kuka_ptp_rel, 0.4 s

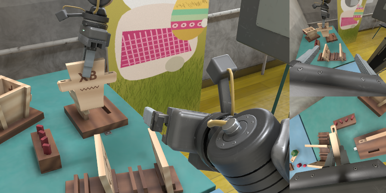R joints 99 52 -97 118 -72 -9 -21, 529 -292 262, 31 14 -94, -4 -99 -16, 15. L joints 64 47 -55 104 -59 36 -143, 481 129 341, -19 -91 -38, -92 30 -25, 110. Torso joints 781. Base. Camera 719 486 617, -37 -79 -48, -90 43 0

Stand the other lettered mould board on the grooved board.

R: PTP_REL {A1 8.78, A2 1.89, A3 -11.01, A4 5.96, A5 0.50, A6 -2.52, A7 19.44}
R: GRIP(0.0)
L: PTP_REL {A1 0.28, A2 -0.02, A3 0.12, A4 -0.02, A5 -0.13, A6 0.16, A7 0.28}
SET_torso({t1 -3.0})
